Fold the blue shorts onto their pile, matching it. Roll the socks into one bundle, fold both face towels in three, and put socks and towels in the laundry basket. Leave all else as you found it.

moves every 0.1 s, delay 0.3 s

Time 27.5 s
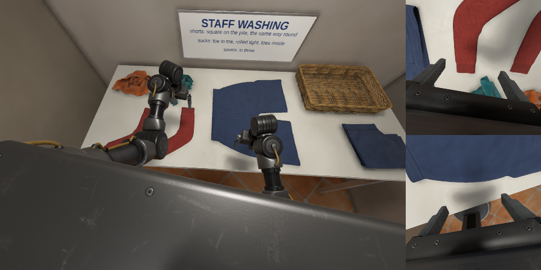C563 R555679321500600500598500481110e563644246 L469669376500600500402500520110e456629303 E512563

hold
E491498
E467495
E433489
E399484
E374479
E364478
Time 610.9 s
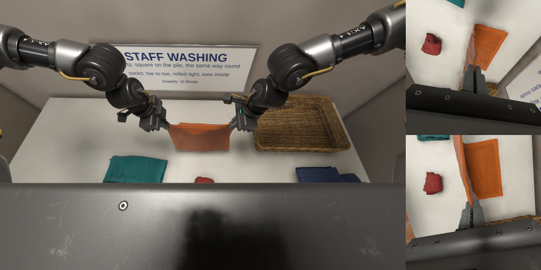C563 R529638325470595508499491600003e601539326 L467638323530595508499492600003e389549320 E500563

R501518483496500501500 L501518483496500499500
R501518483496500501500 L501518483496500499500
R500517483496500501500 L500517483496500499500
R499517483496500501500 L499517483496500499500
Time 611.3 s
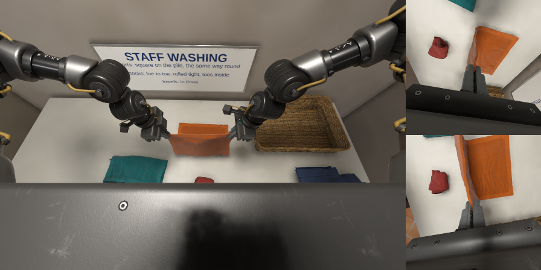C563 R529645318469595503499496600003e602547327 L467645317530595503499497600003e389556319 E500563

R500518483496500501500 L500517483496500499500
R500518484496500501500 L500518484496500499500
R501517484496500501500 L500518484496500499500
R500517485496500501500e505526496 L500517485496500499500e499514496
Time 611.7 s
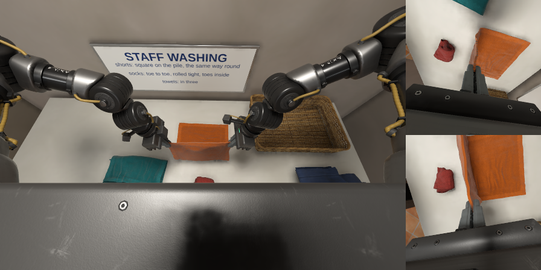C563 R529652311468595498499501600003e602554327 L467652310532595499499502600003e389563318 E500563

R500517485496500500500e506527495 L500517484496500499500
R500518485496500501500e504523495 L500517484496500499500
R501517485497500501500e502518496 L500517485497500499500
R500517485497500501500e502517496 L500517485497500499500
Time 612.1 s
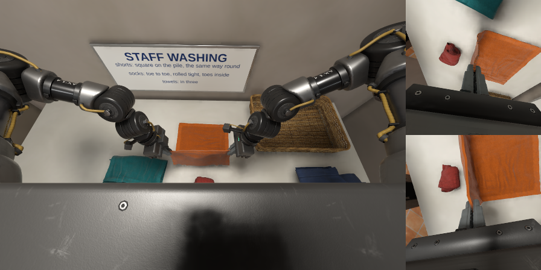C563 R529659305467594493499506600003e604564325 L467659304533594494499507600003e388569317 E500563

R500516486497500501500e502518495 L500516486497500499500
R500511491e501511497 L500510491
Re501506498 L500505496498500500500
R500500499499500500500
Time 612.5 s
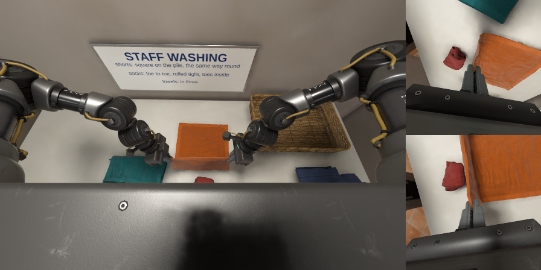C563 R529666300466593490498511599003e605571324 L467665299534593490499511599003e388575315 E500563

L500500500
hold
hold
hold
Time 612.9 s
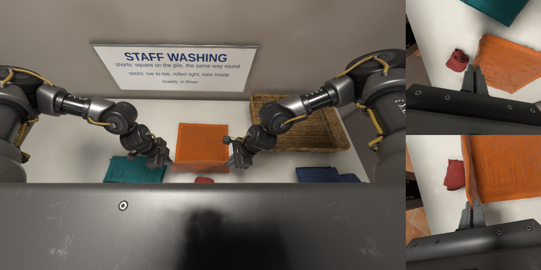C563 R529668298466593488498512599003e605572323 L467667297534593488499513599003e388576315 E500563

hold
hold
hold
hold
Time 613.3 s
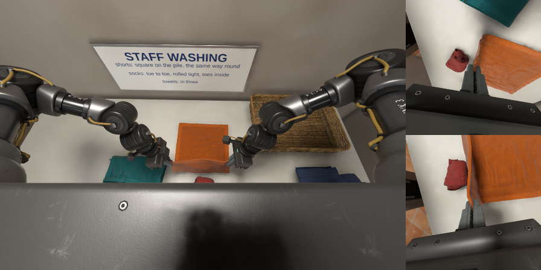C563 R529668298466593488498512599003e605572324 L467667297534593488499513599003e388576315 E500563

hold
hold
R501502505498500498500 L500503506498500501500
R502505510496500496500 L501506512496500503500
R503508513494500494500 L501509517495500504500
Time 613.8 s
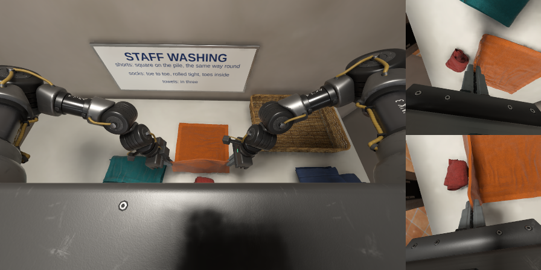C563 R529668298466593488498512599003e605572323 L467667297534593488499513599003e388576315 E500563

R503510514494499494500 L501510517494501504500
R503511514494499494500 L501511516494501503500
R503511513494499494500 L501511515494501503500
R503511513494500494500 L500512515495500504500
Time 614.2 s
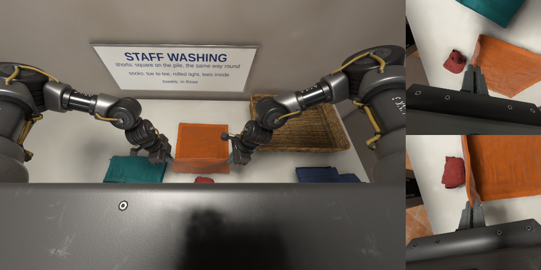C563 R530670302472594482499519598003e601571326 L468670302530594483498519598003e392576317 E500563

R502512513494499494500 L501513515494501504500
R502514514494499494500 L501515515494501504500
R502516515494499494500 L501516516494501504500
R502518515493499495500 L501518517494502504500
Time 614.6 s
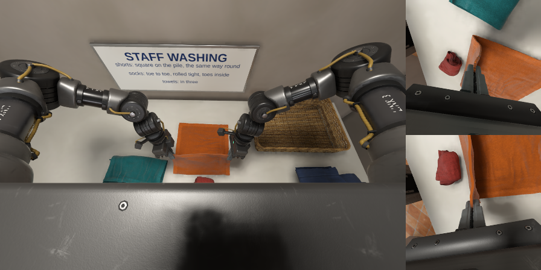C563 R531675308479594474500526596003e595571328 L468675308526593475498526597003e398577320 E500563

R503520515493498494500 L501519516493502503500
R502521515493498495500 L501520515493502503500
R502520515494498495500e476518499 L500520515494502503500
R501520513494499495500 L500520514494502503500
